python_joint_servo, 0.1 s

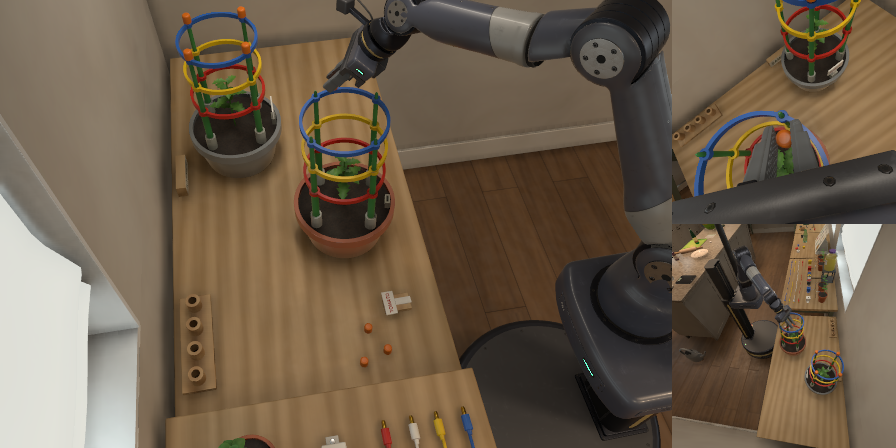R joints 51 42 61 23 44 141, 527 -477 420, 55 -25 -79, -41 -91 0, 17. Torso joints 582. Base. Camera 667 379 1213, -9 -55 -83, -98 18 -1
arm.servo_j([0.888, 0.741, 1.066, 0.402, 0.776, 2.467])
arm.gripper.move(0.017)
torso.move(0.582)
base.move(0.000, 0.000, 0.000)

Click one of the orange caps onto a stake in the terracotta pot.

arm.servo_j([0.878, 0.766, 1.028, 0.391, 0.785, 2.487])
arm.gripper.move(0.000)
